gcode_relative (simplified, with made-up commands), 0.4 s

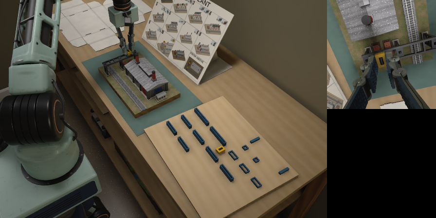R 472 440 110, 0 -1 -100, -100 2 0, 17. Base. Camera 22 -524 871, 37 58 -73, 83 -55 -2

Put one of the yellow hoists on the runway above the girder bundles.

G91 G1 X-0.1 Y0.2 Z-5.3 A0.0 B0.0 C0.0 S0.1
